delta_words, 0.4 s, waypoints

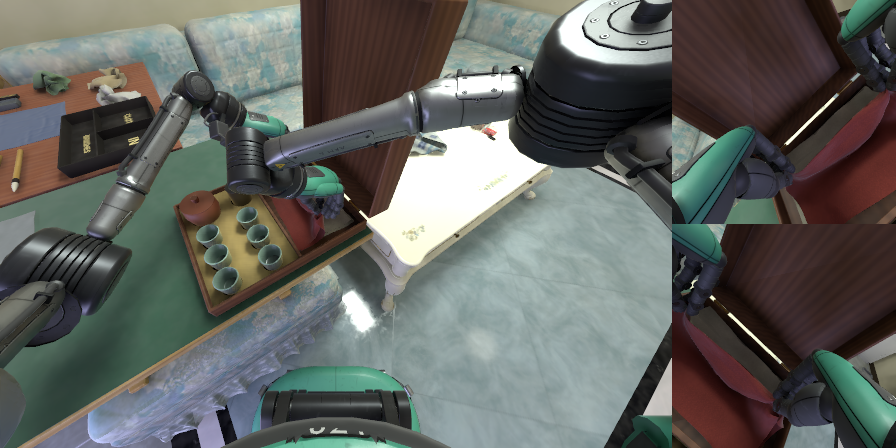R -36 369 312, 3 100 3, 72 -4 69, 0, tips 15 40 125, 21 52 126, 4 50 126, -12 47 122, -28 49 110. L -138 369 465, 8 100 5, -91 10 -41, 0, tips 12 -45 124, 21 -55 127, 4 -58 124, -13 -49 121, -27 -50 109. Base. Head 0 42. Camera 1214, 0 81 59, 100 0 0

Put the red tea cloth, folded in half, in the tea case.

R right 8 down 8 away 5 tipaway 0t502520492i499487495m501496497r500500500l500500500 L right 8 down 9 away 5 tipaway 0t504482493i499516494m500502499r500499500l500501500 B500501500 E500500
